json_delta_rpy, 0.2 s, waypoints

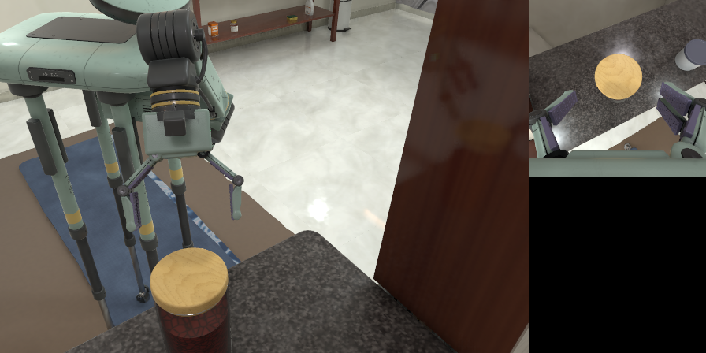R 449 -640 1296, 19 -56 -81, -94 -33 1, 120. Camera 623 -1044 1695, -13 79 -60, 99 17 1

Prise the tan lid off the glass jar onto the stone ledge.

{"arm": {"position": {"x": 1.1, "y": -4.4, "z": -3.0}, "rotation": {"roll": -0.1, "pitch": -0.5, "yaw": 0.0}}}
